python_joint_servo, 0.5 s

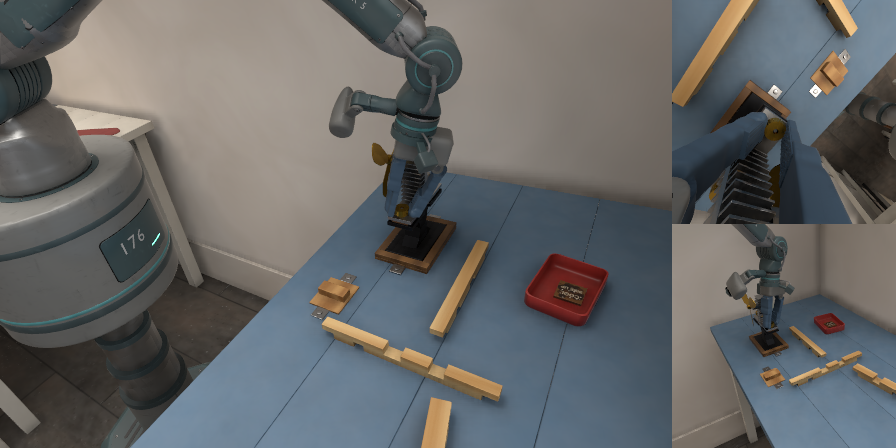R joints -10 57 77 2 60 -87, 622 111 919, -24 -2 -97, -96 -10 24, 22. Torso joints 278. Base. Camera 733 -509 1340, -28 77 -58, 96 25 -12
arm.servo_j([-0.177, 0.988, 1.349, 0.027, 1.045, -1.517])
arm.gripper.move(0.022)
torso.move(0.278)
base.move(0.000, 0.000, 0.000)

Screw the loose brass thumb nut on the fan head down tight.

arm.servo_j([-0.133, 0.968, 1.393, 0.182, 0.979, -1.044])
arm.gripper.move(0.009)
